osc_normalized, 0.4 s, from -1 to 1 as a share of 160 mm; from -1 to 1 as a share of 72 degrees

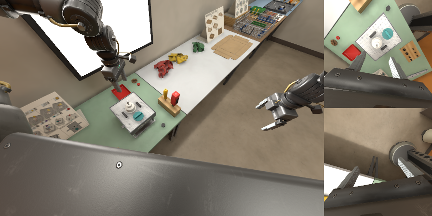R 419 -439 1127, 0 0 -100, -100 6 0, 110. L 460 260 1207, 0 0 -100, -100 2 0, 67. Base. Camera 118 10 1600, 51 7 -86, 15 -99 0

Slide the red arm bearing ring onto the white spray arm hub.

[0.000, -0.002, -0.001, 0.000, 0.000, 0.000, -1.00, 0.000, 0.000, 0.000, 0.000, 0.000, 0.000, -0.22, 0.000, 0.000, 0.026]
